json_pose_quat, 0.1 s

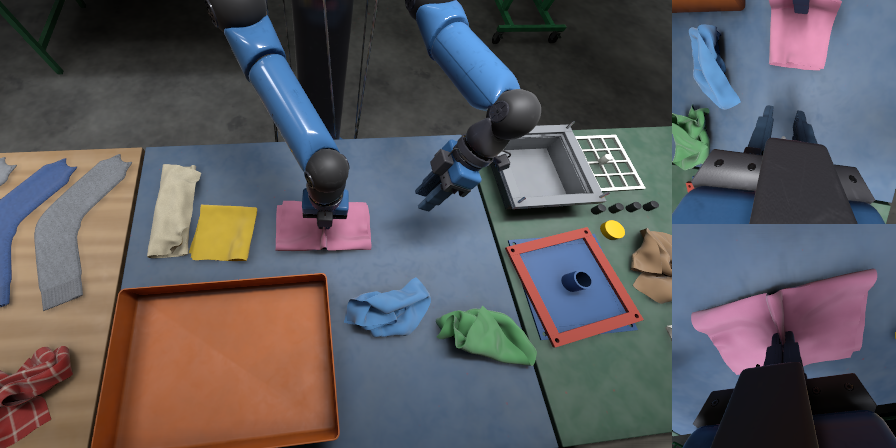R 452 19 33, 1 0 -100, -1 -100 0, 6. L 436 232 142, 19 -35 -92, -98 1 -21, 31. Base. Camera 738 10 704, -39 5 -92, 0 100 6
{"right": {"position": [0.452, 0.019, 0.033], "rotation": [0.001, -1.000, 0.003, -0.004], "gripper": 0.006}, "left": {"position": [0.436, 0.232, 0.142], "rotation": [0.051, 0.677, -0.708, 0.195], "gripper": 0.031}, "base": [0.000, 0.000, 0.000]}

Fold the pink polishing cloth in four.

{"right": {"position": [0.452, 0.018, 0.057], "rotation": [0.000, -1.000, 0.003, -0.004], "gripper": 0.000}}
